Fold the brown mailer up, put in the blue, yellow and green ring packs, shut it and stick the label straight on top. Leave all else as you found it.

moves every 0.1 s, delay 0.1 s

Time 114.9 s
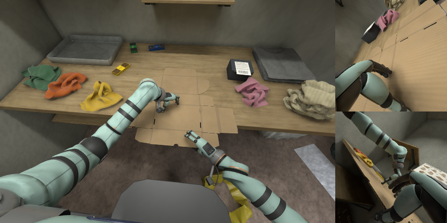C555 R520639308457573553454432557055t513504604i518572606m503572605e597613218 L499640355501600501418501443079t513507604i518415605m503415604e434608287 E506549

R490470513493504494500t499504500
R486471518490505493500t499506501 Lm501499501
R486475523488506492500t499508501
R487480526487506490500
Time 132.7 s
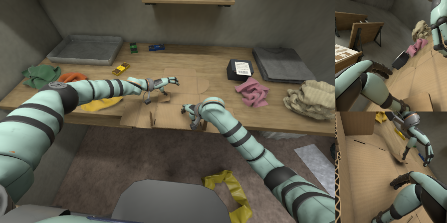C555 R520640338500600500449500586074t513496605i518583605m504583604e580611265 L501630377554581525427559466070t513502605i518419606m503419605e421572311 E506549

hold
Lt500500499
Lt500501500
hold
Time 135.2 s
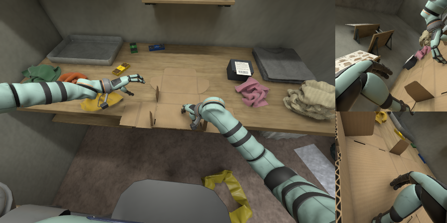C555 R520640338500600500449500586074t513496604i518583605m503582605e580611265 L458613361558575532434566465070t513502605i518419606m503419605e384556293 E506549

L456515470505495491500
L457516469505495490500
L458518470505495491500e487509475
L464523472504496493500
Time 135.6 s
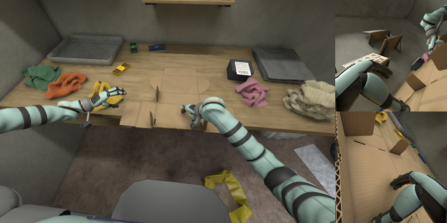C555 R521640338500600500449500586074t513496604i518583605m503582606e581611265 L439619348564564542446577466070t513502605i518419606m503419605e373561278 E506549

L472529474503497494500
L481537476502498496500
L489543478
L494546481500499500500
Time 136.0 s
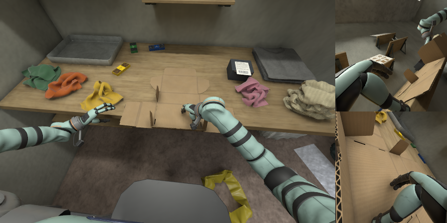C555 R521639338500600500449500586074t513496604i518583605m503582606e581611265 L428633337567557547453582467070t513502605i518419606m503419605e371568271 E506549

L497545485500499500500
L501539492
L504531499500501501500
Rm500505501 L510518504500502501500
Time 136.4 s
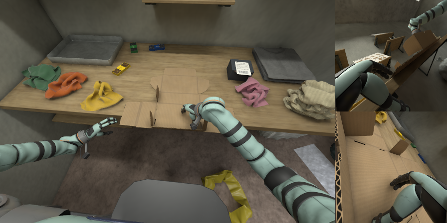C555 R521639338500600500449500586074t513496604i518583605m503582606e581611265 L427652331567557547454582467070t513502605i518419606m503419605e377583269 E506549

L516504507499503501500
L515489507499504501500
L512477506500504500500
L511469504500504500500e489474506
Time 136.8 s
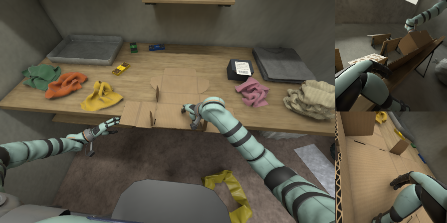C555 R521640338500600500449500586074t513496604i518583605m503583605e580611265 L432652333569557544451582470070t513502605i518419606m503420605e380586272 E506549

Rm500505501 L512464503499504501500
L513463502499504502500
L516465500499504502500
L520468500499505502500
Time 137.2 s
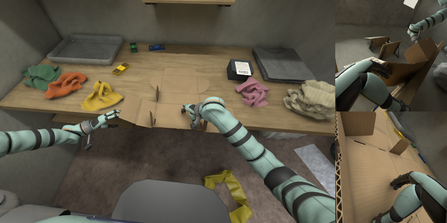C555 R521640338500600500449500586074t513496604i518583605m503583605e580611265 L437637334570559539448581471070t513502605i518419606m503420605e375574274 E506549

L523470501499507501500m500498500
L527473501499508500500
L530477500500508500500m500499500
L532481500500507500500
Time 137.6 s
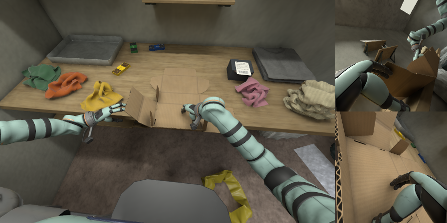C555 R521640338500600500449500586074t513496604i518583605m503583605e581611265 L448624334573561531444579476070t513502605i518420606m503418605e373565276 E506549

L534485500500507499500m500501500
L536489500500507499500
L536491500500506499500
Rm501505501 L534493499500504501500
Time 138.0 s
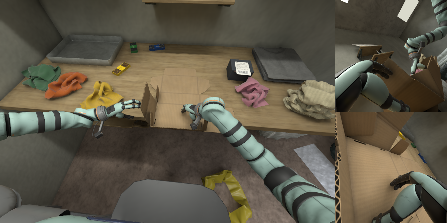C555 R521640338500600500449500586074t513496604i518583605m503583605e580611265 L463619333576560524443580482070t513502605i518420606m503419605e376565281 E506549

L533495498499503504500e510500514
L531496498498501506500i500498500e510498514
L526495498498500506500i500498499
L511487499499500504500
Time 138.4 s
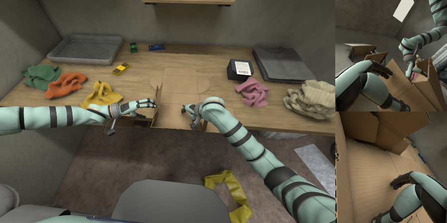C555 R521640338500600500449500586074t513496604i518583605m504583605e580611265 L477617332573565520438576482070t513502605i518419606m503419605e381566287 E506549

L497479501500500503500
Rm500505501 L494476503499499504500
L497478504497498506500
L501480506496497510500
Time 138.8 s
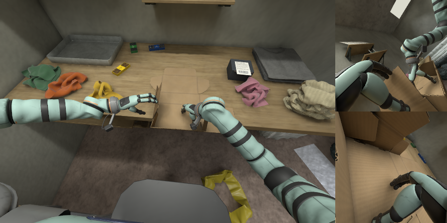C555 R521640338501600500449500586074t513496604i518583605m504583605e580611265 L477609333569570520433572480071t513502605i518419605m503419605e379560287 E506549

Rm500504502 L505481507495497514500
L507481508494496516500i500501501
Rm499504502 L507482508494495516500
L507482508494495516500
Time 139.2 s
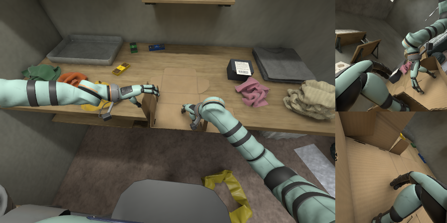C555 R521640338500600500449500586074t513496604i518583605m504583605e580611265 L478601336552584517421554471072t513503605i518418605m503419605e380546290 E506549

L507482508494495516500i500501500
L508482508494495516500
L507483507494496515500t500499500
Rm500505502 L503489505497497510500
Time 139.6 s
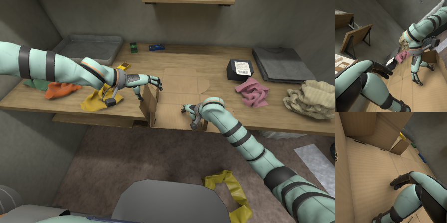C555 R520640338500600500449500586074t513496604i518583605m503583605e580611265 L480594339530595512414532461071t513503605i518420605m503419605e391524296 E506549

hold
hold
Rm499504502
R501507499t500502500i500498500m499502502 L502501501499499501500t500502500i500498500m500498500
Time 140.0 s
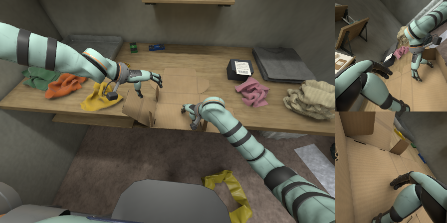C555 R520640338500600500449500586074t513496604i518583605m503583605e580611265 L480593339524597511413526458070t513502605i518419605m503419605e397514297 E506549

R501501499 L508507502497493504500
R502494500m500501502 L514513504495487507500
R504487503 L517515504494485509500
R509478506498500499500m500498499 L517514502494485509500
